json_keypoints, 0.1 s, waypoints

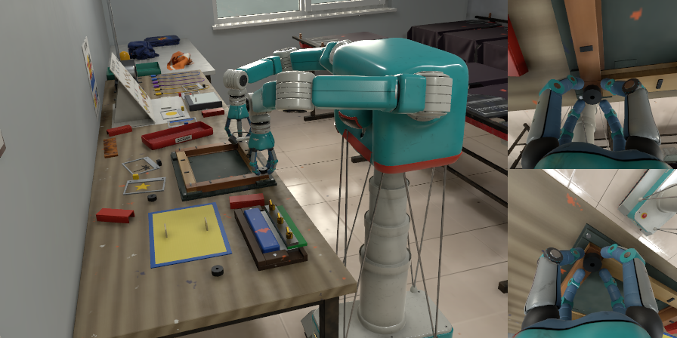R 418 -378 52, 0 0 -100, 15 99 0, 36, tips 0 -24 123, 25 0 124, 0 25 123, -26 0 124. L 395 -69 49, 1 0 -100, 67 -74 0, 37, tips 0 25 123, 25 0 123, 0 -25 123, -25 0 123. Base. Camera 631 1285 672, -14 -90 -41, -98 18 -6
{"right": {"points": [418.6, -378.1, 171.5, 414.1, -405.8, 51.6, 422.2, -350.7, 51.5], "thumb": [0.0, -24.5, 122.7], "index": [25.3, 0.0, 123.5], "middle": [0.0, 24.7, 123.5], "ring": [-25.7, 0.0, 123.6]}, "left": {"points": [394.1, -69.4, 169.0, 414.0, -90.6, 49.1, 375.6, -48.4, 48.8], "thumb": [0.0, 25.1, 122.8], "index": [25.2, 0.0, 123.2], "middle": [0.0, -25.3, 123.5], "ring": [-25.1, 0.0, 123.2]}, "base": [0.0, 0.0, 0.000]}

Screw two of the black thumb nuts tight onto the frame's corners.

{"right": {"points": [418.7, -378.1, 172.2, 422.5, -405.7, 52.3, 413.7, -351.2, 52.2], "thumb": [0.0, -25.4, 122.8], "index": [25.2, 0.0, 123.6], "middle": [0.0, 24.8, 123.4], "ring": [-25.8, 0.0, 123.5]}, "left": {"points": [393.3, -70.0, 169.8, 418.5, -84.3, 49.9, 369.9, -55.6, 49.6], "thumb": [0.0, 25.2, 122.8], "index": [26.3, 0.0, 123.2], "middle": [0.0, -25.2, 123.5], "ring": [-25.5, 0.0, 123.2]}, "base": [-0.4, 0.0, 0.001]}
